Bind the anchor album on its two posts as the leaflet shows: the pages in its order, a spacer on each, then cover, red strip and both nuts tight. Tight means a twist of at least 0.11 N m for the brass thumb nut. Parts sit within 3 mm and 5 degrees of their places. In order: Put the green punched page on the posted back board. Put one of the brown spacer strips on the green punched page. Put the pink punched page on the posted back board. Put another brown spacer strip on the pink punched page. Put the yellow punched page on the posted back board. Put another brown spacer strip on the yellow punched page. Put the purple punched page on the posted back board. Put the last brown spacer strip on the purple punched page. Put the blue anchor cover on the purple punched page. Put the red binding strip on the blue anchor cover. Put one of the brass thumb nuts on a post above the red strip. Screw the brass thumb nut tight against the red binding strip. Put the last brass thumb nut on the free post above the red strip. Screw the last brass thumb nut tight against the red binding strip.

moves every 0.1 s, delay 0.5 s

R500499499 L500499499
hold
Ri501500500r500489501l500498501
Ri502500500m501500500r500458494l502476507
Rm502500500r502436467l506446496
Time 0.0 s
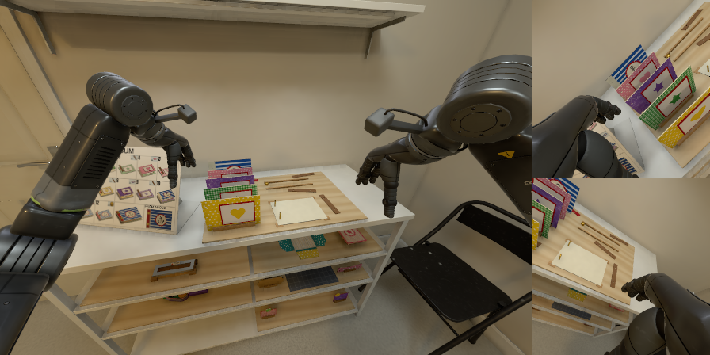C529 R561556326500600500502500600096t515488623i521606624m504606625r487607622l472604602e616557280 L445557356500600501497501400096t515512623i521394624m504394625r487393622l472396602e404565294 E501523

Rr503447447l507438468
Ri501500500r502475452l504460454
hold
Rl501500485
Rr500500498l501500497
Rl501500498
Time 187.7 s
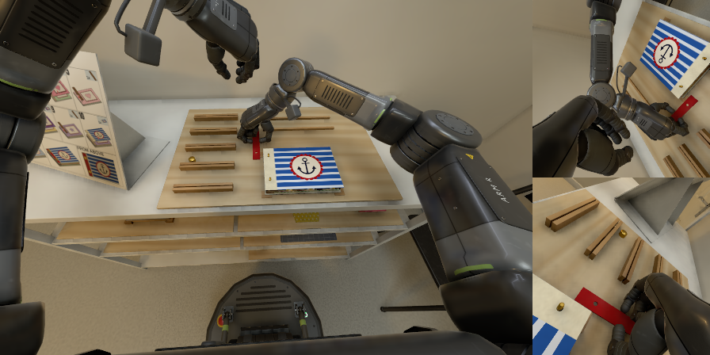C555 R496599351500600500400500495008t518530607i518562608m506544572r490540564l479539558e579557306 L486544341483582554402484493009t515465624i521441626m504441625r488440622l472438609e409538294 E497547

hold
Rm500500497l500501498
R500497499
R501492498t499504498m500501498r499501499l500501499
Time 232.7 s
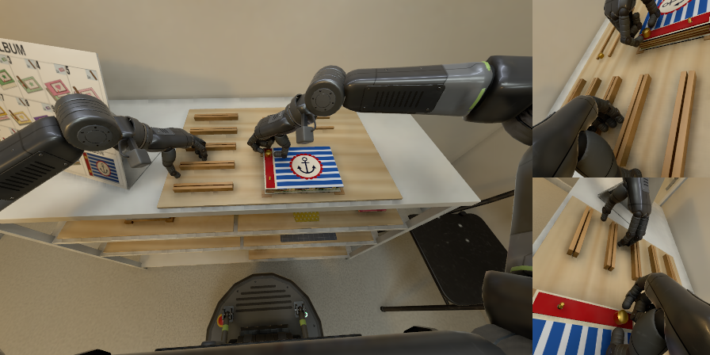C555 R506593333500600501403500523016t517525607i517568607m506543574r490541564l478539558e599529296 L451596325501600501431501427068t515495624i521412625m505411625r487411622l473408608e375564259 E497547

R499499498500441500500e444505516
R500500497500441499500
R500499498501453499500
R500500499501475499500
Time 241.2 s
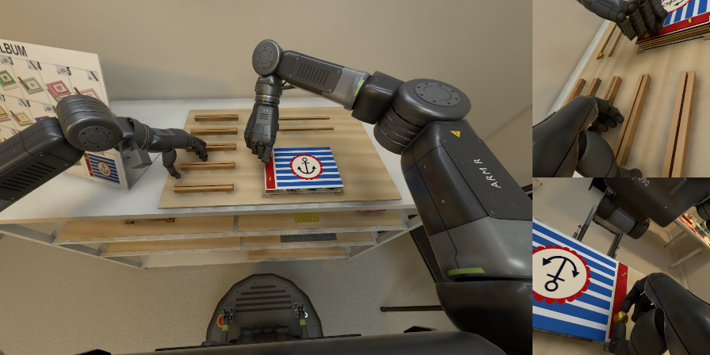C555 R504594332500600500477500403005t517533606i518561607m506543569r490540561l479539555e566546310 L451596325501600501431501427069t515495624i521411625m505411625r487411622l473408608e375564259 E497547

R501500500500531501500m500501498r500501499l500501499
hold
hold
Rt504512494m500501499r500501499l500501499
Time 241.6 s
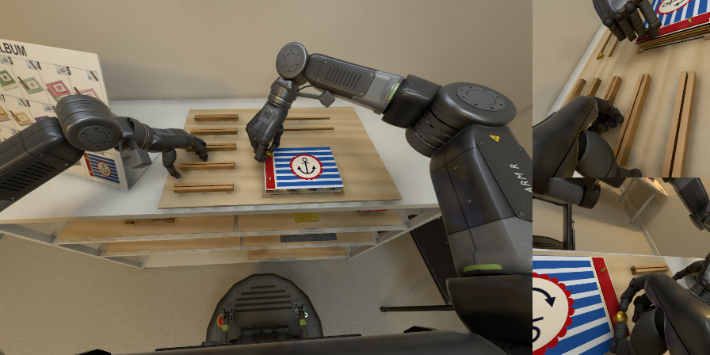C555 R504594333500600500426500433004t516533606i521560607m506543566r490540559l479540553e582545306 L451596325501600501431501427069t515495624i521411625m505411625r487411622l473408608e375564259 E497547

hold
R501500499500507500500t505514493i500485492r500502499
R501500499500520499500t505515492i500485491
R502500500500529499500
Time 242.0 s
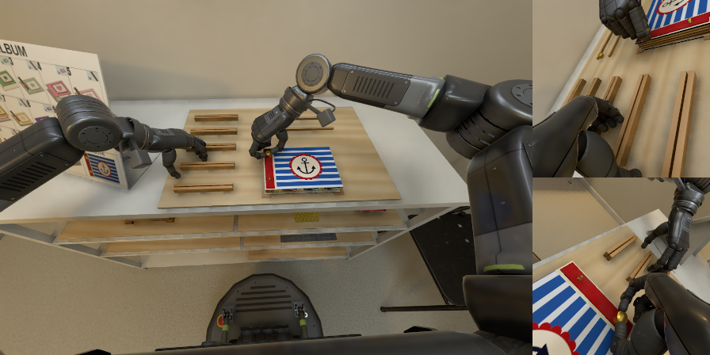C555 R505594333499600500404500473004t516533606i521560607m506544563r490541557l478541552e593542302 L451596325501600501431501427069t515495624i520411625m505411625r487411622l473408608e375564259 E497547

R501500500500532500500e513480490
R501500499500525501500
R501500499501513501500
hold
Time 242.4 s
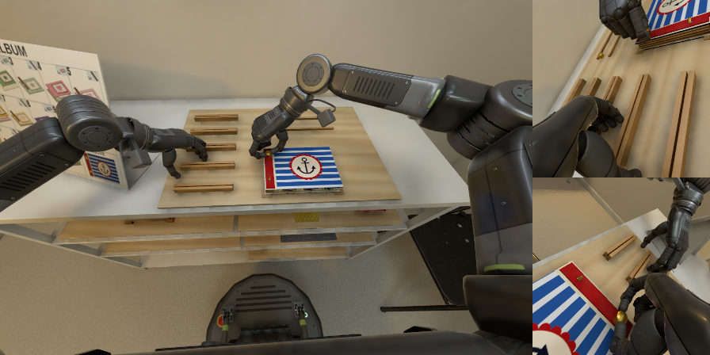C555 R505594333499600500403499475005t517533606i520561607m506545562r490542556l478542551e593542302 L451596325501600501431501427069t515495624i521411625m505411625r487411622l473408608e375564259 E497547

hold
R500500499500514499500e498483497
R501500499500528499500e496467494
R501500499500534500500t501514493i503485492
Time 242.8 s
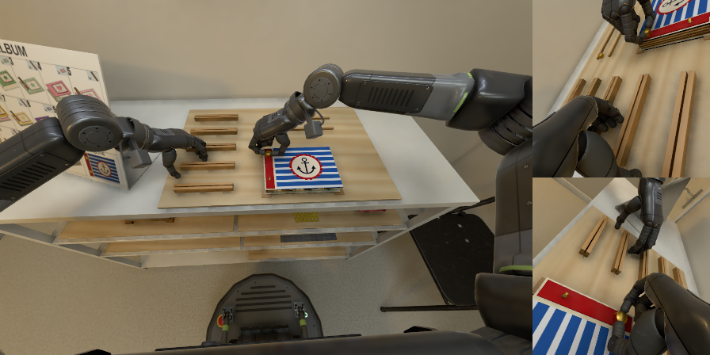C555 R506594333500600500401500515005t519533606i518561608m506545562r490543556l478542551e599535298 L451596325501600501431501427069t515495624i520411625m505411625r487411622l473408608e375564259 E497547

R502501499500534500500e495479496
R502501499499536500500e494496502
R501501499500539500500
R501501499500536500500
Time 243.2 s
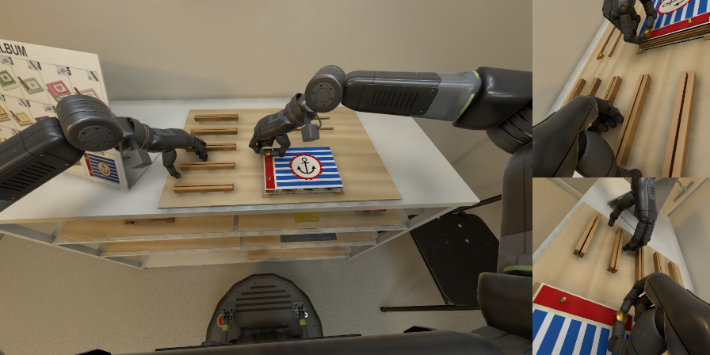C555 R506594333500600501403500524005t519533606i518561607m506545562r490543556l478542551e599533297 L451596325501600501431501427069t515495624i520412625m505411625r487411622l473408608e375564259 E497547

R501500500500523500500
R501500500500509500500
hold
hold
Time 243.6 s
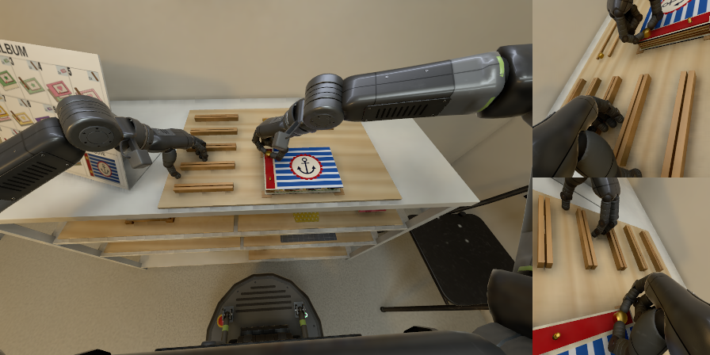C555 R507594332500600500426500567005t518533606i519561608m506545562r490543556l478542551e597524296 L451596325501600501431501427069t515495624i521411625m505411625r487411622l473408608e375564259 E497547

R501501500500516499500
R501501499499532499500
R501501499500541500500e465493511
R501501499500542500500
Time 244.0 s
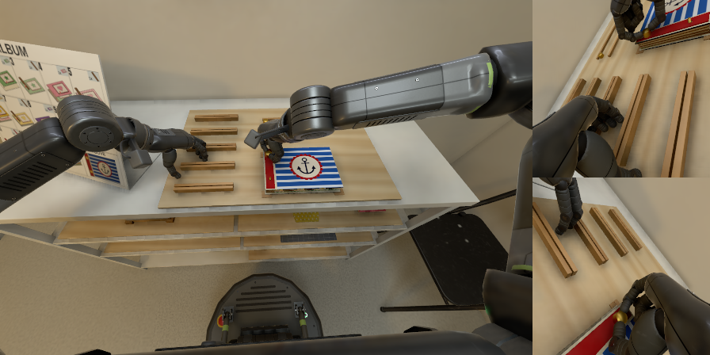C555 R507594332499600501452499588005t518533606i519560608m506545562r490543556l478542551e593523297 L451596325501600501431501427069t515495624i520411625m505411625r487411622l473408608e375564259 E497547

R501501499500542499500e459495510
R501501500499539499500
R501501500500526500500
R501501500500511500500
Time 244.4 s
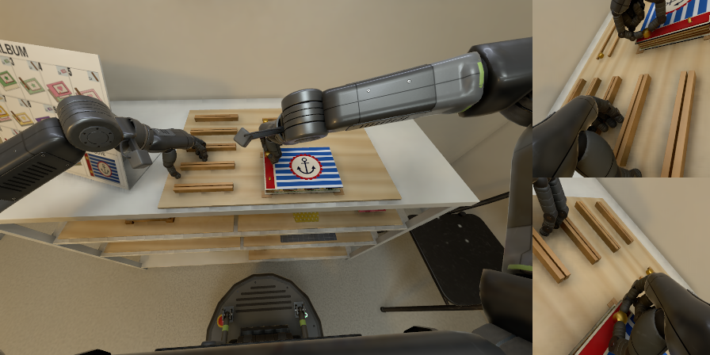C555 R507594332500600500471500596005t518533606i519560608m506545562r490543556l478542551e589522299 L451596325501600501431501427069t515495624i520411625m505411625r487411622l473408608e375564259 E497547

hold
hold
Rt503511495i501489494
R501501501499496500500t501504498i500496498
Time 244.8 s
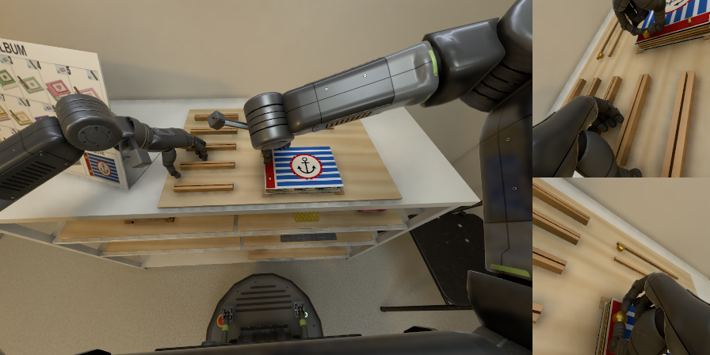C555 R506593331500600501527499596005t517533606i519560608m506545562r490543556l478542551e574519303 L451596325501600501431501427069t515495624i521411625m505411625r487411622l473408608e375564259 E497547

R502501501499477500500t500499500i501500500e521499495
R502501501499456500500t500499500i501501500
R502500501500443499500t499497500i500502500e552507487
R501500501500442500500t499497500i500503500
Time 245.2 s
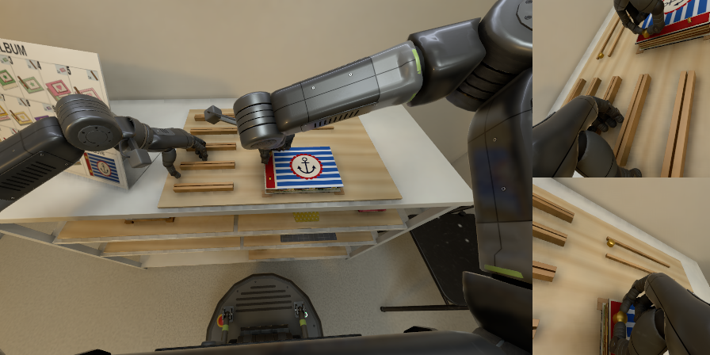C555 R506593330500600501536499593005t517533606i519560608m506545562r490543556l478542551e572519303 L451596325501600501431501427069t515495624i521411625m505411625r487411622l473408608e375564259 E497547

R500499501500448500500t499494500i499507500m500499502r500499501l500499501e537505486
R500499500500455500500t500494501i499506500m500499506r500499502l501497503
R499498500500458501500t500497500m500500507r500498506l501497506e517504492
R500498500500461501500m500500506r500499504l501499504
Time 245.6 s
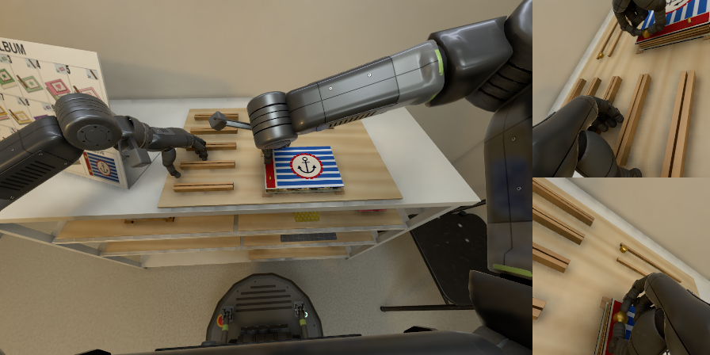C555 R507593331500600500507500600007t518532606i519561608m506545562r490543556l478542551e580519301 L451596325501600501431501427069t515495624i521411625m505411625r487411622l473408608e375563259 E497547

R500498501500464501500m500500506r500497504l500500502e510512500
R499498501500465501500m500499505r500499505l500500502
R499499500500464501500
R500500499500462501500
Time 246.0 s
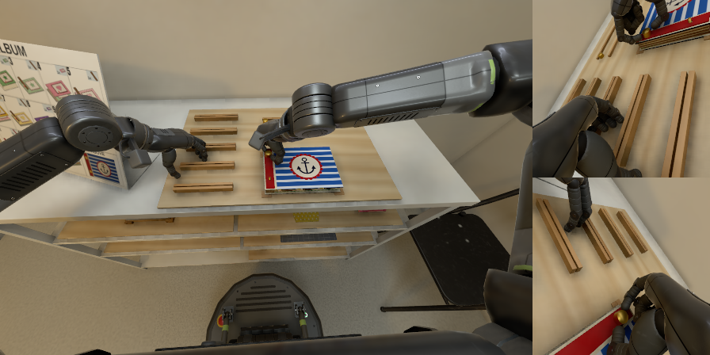C555 R507594332501600500433501574016t517525607i518568608m506544566r490542557l478540552e596523296 L451596325501600501431501427069t515495624i521411625m505411625r487411622l473408608e375564259 E497547

R500499500500459501500l500500502e489528512
R499499500500453500500
R498499499501447500500
R498500498500443500500l501500501e456517519
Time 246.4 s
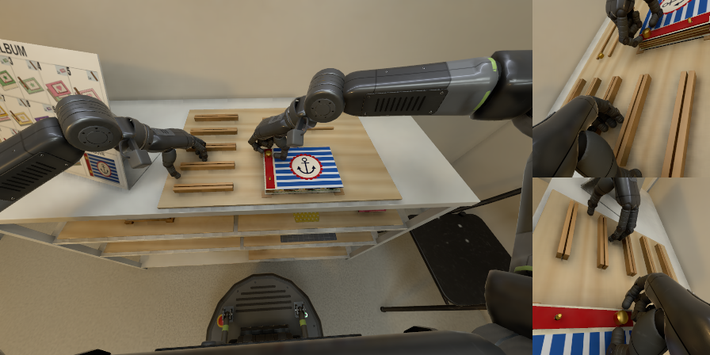C555 R506594333501600500407501537016t517525606i518569608m506544573r490540562l478539556e598528296 L451596325501600501431501427069t515495624i521411625m505411625r487411622l473408608e375564259 E497547

R499500498500441500500
R499499498500441499500e442503515
R500499498501443499500
R500499498501460499500
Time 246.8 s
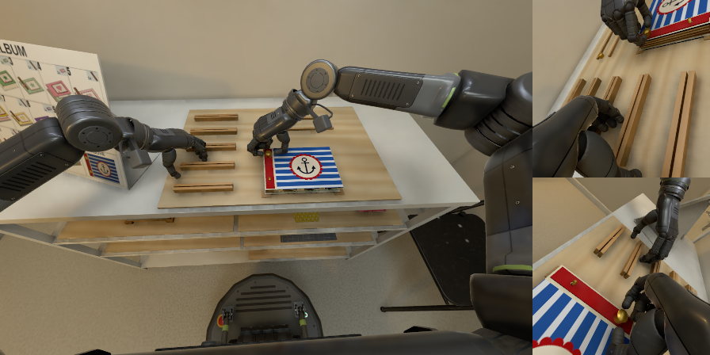C555 R505594333500600500402500480016t517525606i518569608m506544574r490540566l478539559e594539301 L451596325501600501431501427069t515495624i521412625m505411625r487411622l473408608e375564259 E497547

R501500499500482499500
hold
hold
hold
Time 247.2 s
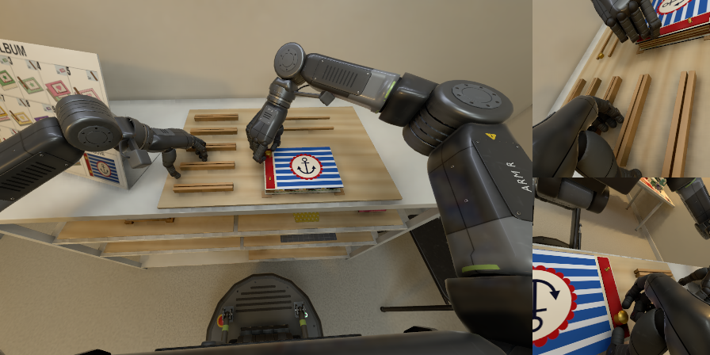C555 R504594333499600500447499415016t517525606i518569608m506544574r490540566l479539559e575545308 L451596325501600501431501427069t515495624i521412625m505411625r487411622l473408608e375564259 E497547

Rt501504500i500495500
R500499499t501505500
Ri500495500
Ri500495500
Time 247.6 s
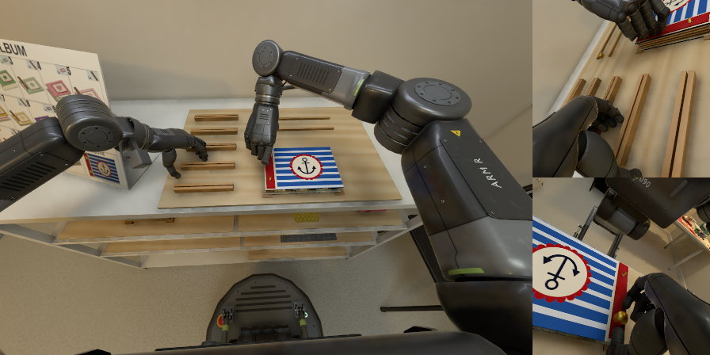C555 R504594332499600499480499402016t517525606i518569608m506544574r490540566l479539559e565545309 L451596325501600501431501427069t515495624i521411625m505411625r487411622l473408608e375564259 E497547

R501499499
Rt500501500
Rt500503500i500499499
Rt500500499i501498499
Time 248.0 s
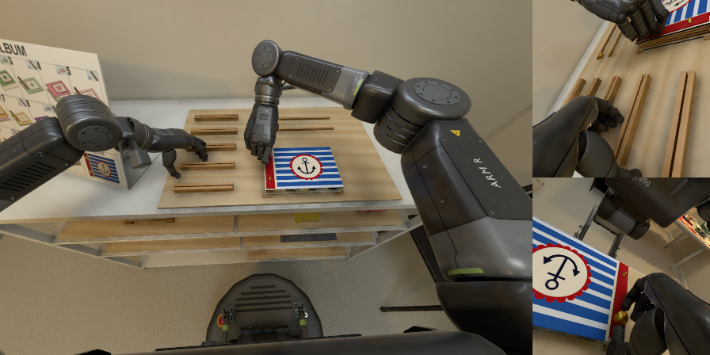C555 R504594332500600500480500402010t518529606i518565608m506544574r490540566l479539559e565545309 L451596325501600501431501427069t515495624i521411625m505411625r487411622l473408608e375564259 E497547

Rt500504498i501493497m500500498r500500499l500500499
Rt501508496i502489495m500500497r500500497l500500497
Rt501512495i502487493m500500497
Rm500500497r500500497
R501499500500508500500t502513494i503486493m500500497r500500497l501501498
R501499500501526500500m500500497l501501498e525497497
R502499500501543500500m500500497r500500497l501501498
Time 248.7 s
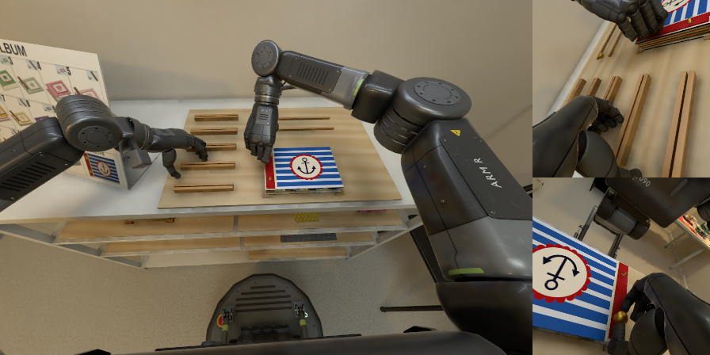C555 R504594332500600500480500402006t518531606i518561608m506543574r490540566l479539559e565545309 L451596325501600501431501427069t515495624i521411625m505411625r487411622l473408608e375564259 E497547

R503499500500551500500m500500497r500500497l500500498e549496490
R502499501500552501500
R502499501500553501500m500500497r499501498l500500498e546491484
R502499500500545501500
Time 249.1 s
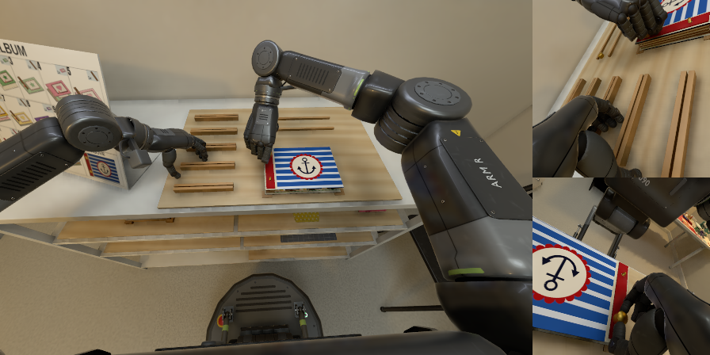C555 R504594332500600500477500403004t517532606i518560608m506544569r490540562l479539556e566545309 L451596325501600501431501427069t515495624i521411625m505411625r487411622l473408608e375564259 E497547

R502499499500526501500
Rm500501499r500501499l500501499
hold
hold
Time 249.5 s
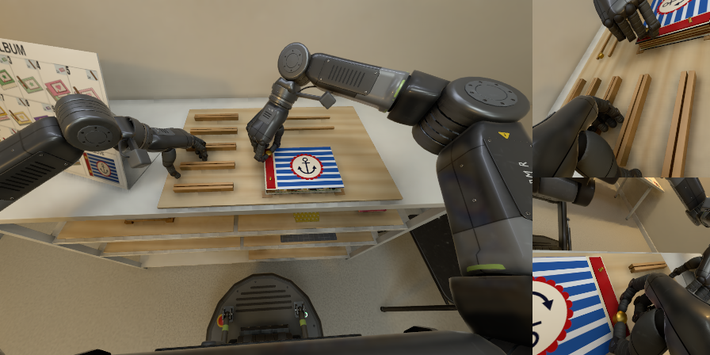C555 R505594333500600501417501444004t517533606i522559608m506544566r491540559l479540553e588542304 L451596325501600501431501427069t515495624i521411625m505411625r487411622l473408608e375563259 E497547

R501500500500519500500t504513493i500485491m500501499r500501499l500501499e511488493
R502500500500538500500t503510495i499488493
R502499500501544500500t503508496i500490495e515465485
R502500499501540500500t501510495i502489494r500501499e504457487
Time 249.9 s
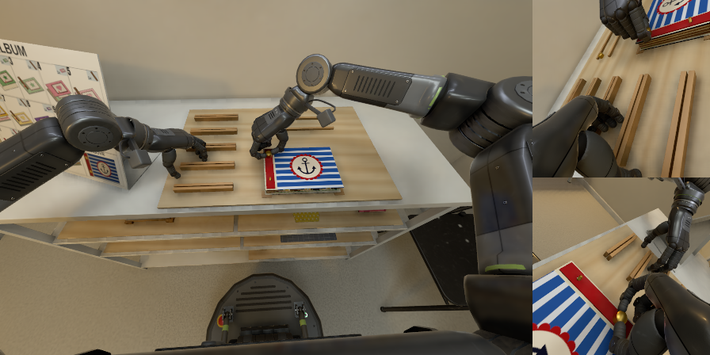C555 R505594333500600500404500473004t517533606i522560608m506544564r490541558l479540552e593541302 L451596325501600501431501427069t515495624i521411625m505411625r487411622l473408608e375564259 E497547

R502500499500532500500t502512494i503487493
R501499499500518500500t501514492i502485491
Ri503484491
Ri499484490
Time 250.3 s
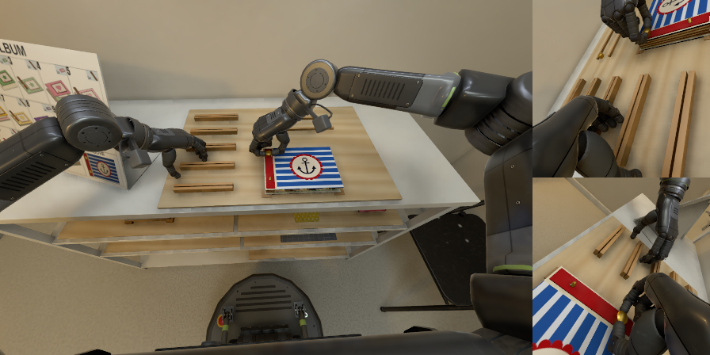C555 R506594333500600500400500498005t519533606i518560608m506545563r490542556l478542551e597536299 L451596325501600501431501427069t515495624i521411625m505411625r487411622l473408608e375564259 E497547

Rt503514493
hold
R501499500500510500500
R501500499500523500500e494485497
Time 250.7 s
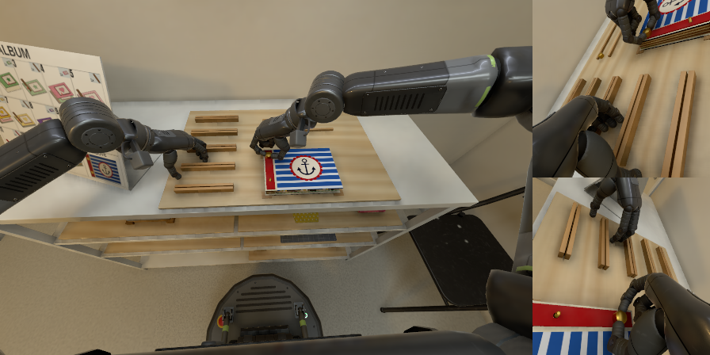C555 R506595333500600500409500541005t519533606i523560609m506545562r490543556l478542551e597524296 L451597325501600501431501427069t515495624i521411625m505411625r487411622l473408608e375564259 E497547

R501500498500530500500e496495500
R501500499500536500500e498511506
R502500499500542500500e489514511
R502500499500541500500
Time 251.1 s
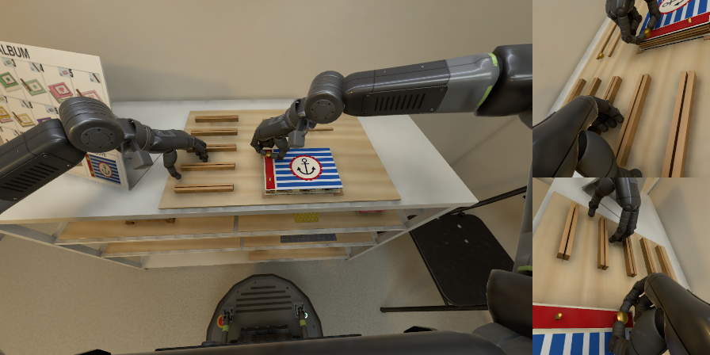C555 R506595333500600500409500542005t519533606i518560609m506545562r490543556l478542551e597523296 L451597325501600501431501427069t515495624i521411625m505411625r487411622l473408608e375564259 E497547

R501500500501525500500
hold
R501500500500502500500
hold
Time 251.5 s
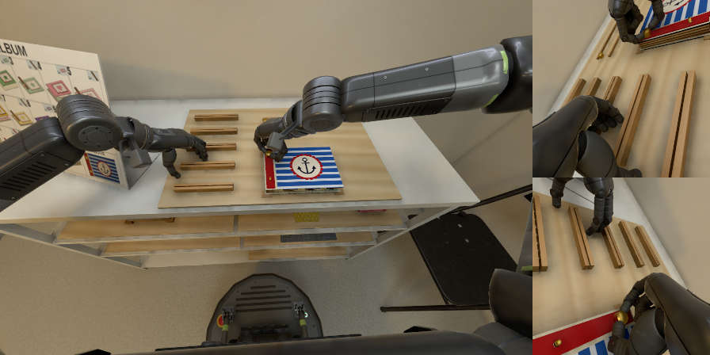C555 R507594332500600500431500572005t519533606i518560609m506545562r490543556l478542551e595521295 L451596325501600501431501427069t515495624i521411625m505411625r487411622l473408608e375564259 E497547

hold
R501500499499520500500
R501500499499541500500e464491510
R500500499500553500500
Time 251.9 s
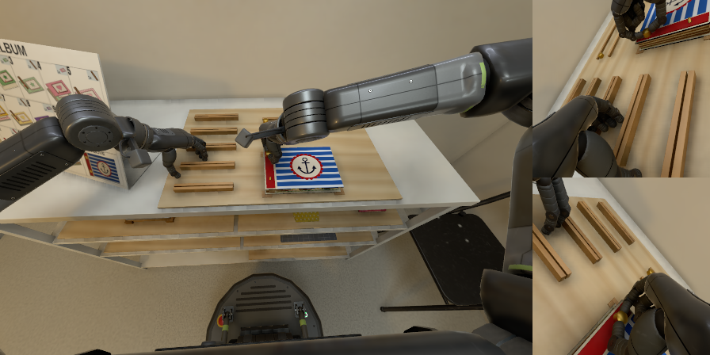C555 R507594332500600501463499593005t519533606i518560609m506545562r490543556l478542551e591522298 L451596325501600501431501427069t515495624i521411625m505411625r487411622l473408608e375564259 E497547

R500500499501550500500
R500500499501532500500
R500500500500514500500
hold
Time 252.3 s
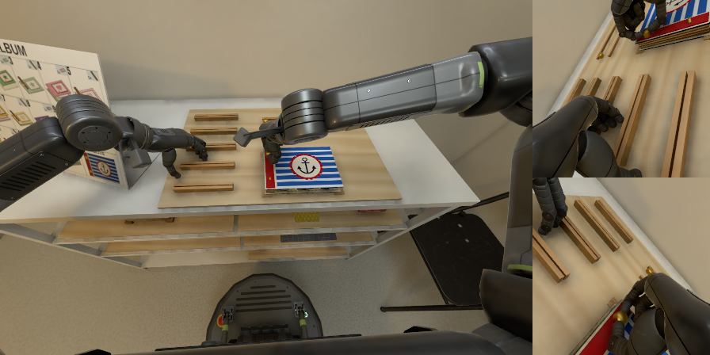C555 R507594331500600500472500596005t519533606i518560609m506545562r490543556l478542551e588522299 L451596325501600501431501427069t515495624i520411625m505411625r487411622l473408608e375564259 E497547

R501500500
hold
R500500500500499500500t501507497i502492496
Rt499500500i500499500
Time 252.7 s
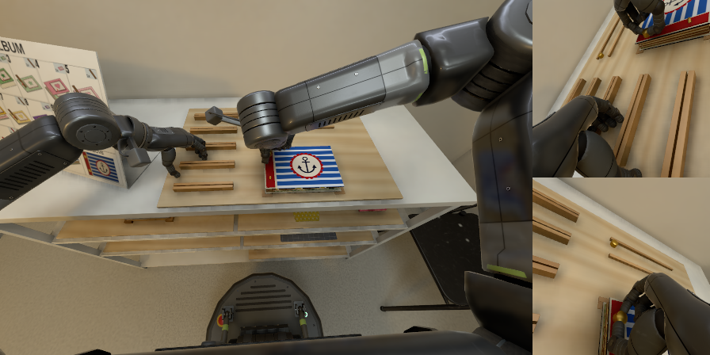C555 R507593330500600501536499593005t519533606i518560609m506545562r490543556l478542551e572520303 L451595324501600501431501427069t515495624i521411625m505411625r487411622l473408608e375563259 E497547

R500500501500487500500t500499500i500501500e509497497
R501500501500465500500t500498500i499502500
R501499501500448500500t501497500i500502500e547505489
R502499500500442500500t500497500i500503500
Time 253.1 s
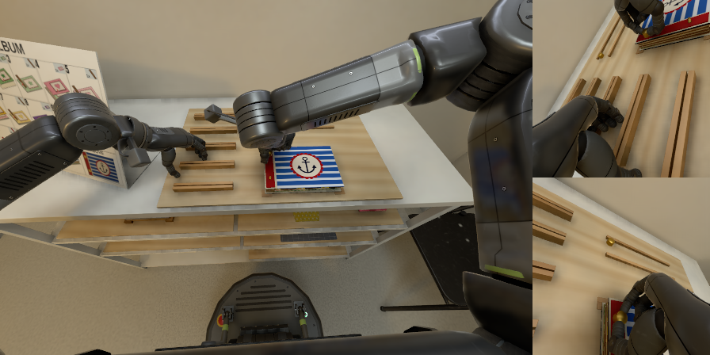C555 R506593330500600500537500593005t519533606i518560608m506545562r490543556l478542551e572520303 L451595325501600501431501427069t515495624i521411625m505411625r487411622l473408608e375563259 E497547

R501499501500445500500t499494500i499507499m500499504r500499504l501498503e545508485
R500501500500452501500t498494500m500498507l500499503e530503487
R499499500500456501500t498497500m500499508r500497507l501497506
R499498500500460501500t499500500m500499507r500498506l501499505
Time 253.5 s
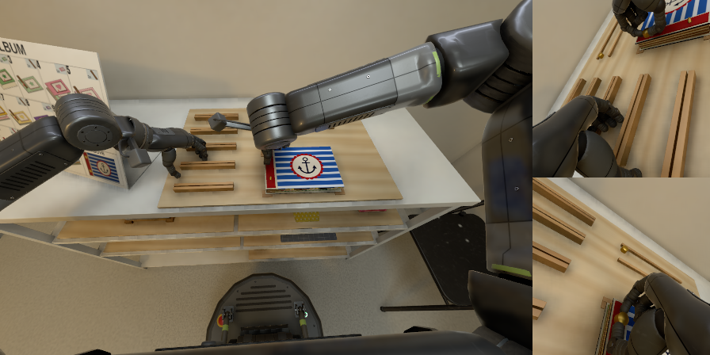C555 R507594331501600500507500600008t519531606i518561609m506545562r490543556l478542551e577520302 L451596325501600501431501427069t515495624i521411625m505411625r487411622l473408608e375564259 E497547

R500499499500463501500m500500505r500499505l501499505
R500499500500465501500l500500502e507517502
R500499500500465501500m500500502r500500502l500500502
R499499500500463501500
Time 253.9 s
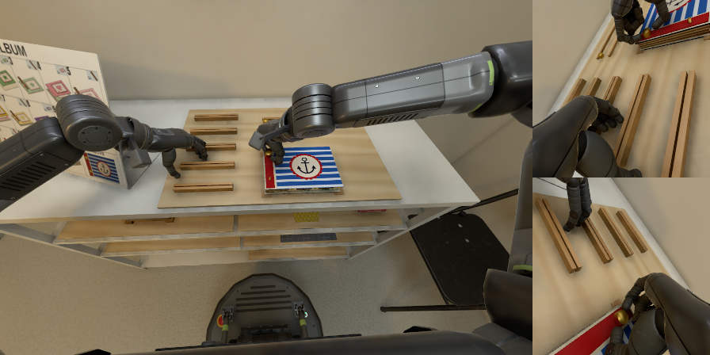C555 R507595332501600500438501579016t518524606i517567608m506544567r491542559l478541553e593523297 L451596325501600501431501427069t515495624i520412625m505411625r487411622l473408608e375564259 E497547

R499498500500460501500e492528511
R499499499500456500500
R499499499501450500500
R499500498500444500500e460521520
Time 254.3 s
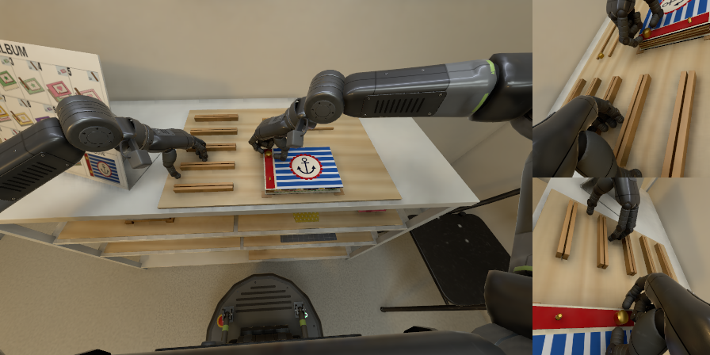C555 R506594333501600500407500538016t517525606i517569608m506543573r491540565l479539559e598526296 L451596325501600501431501427069t515495624i520411625m505411625r487411622l473408608e375563259 E497547

R498499498500441500500
R498499498500442500500e445506517
R499500498500441499500
R500499498501450499500
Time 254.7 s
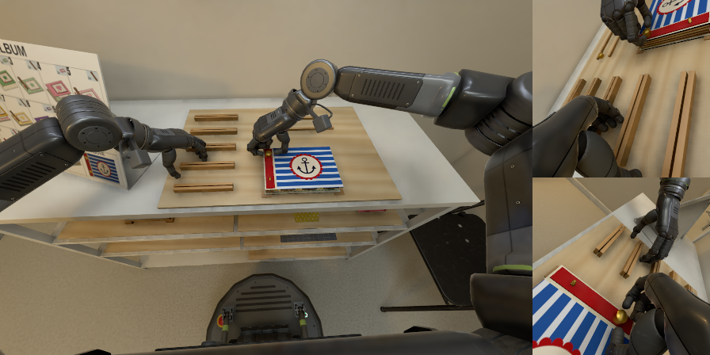C555 R506594333500600500402500481016t517525606i517569608m506543574r491540566l479539560e596538300 L451596325501600501431501427069t515495624i520412625m505411625r487411622l473408608e375564259 E497547

R500499498501471499500
hold
R502499500
hold
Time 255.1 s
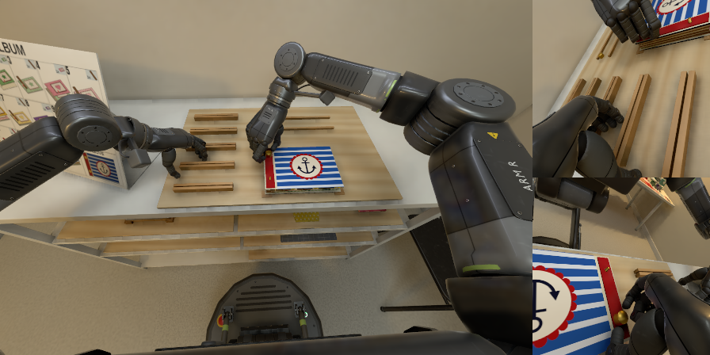C555 R504594333499600500447499415016t517525606i517569608m506543574r491540566l479539560e578544307 L451596325501600501431501427069t515496624i521412625m505411625r487411622l473408608e375563259 E497547

Rt500502500i500498500
Rt500505500i501495500
R501500499
Ri501495500
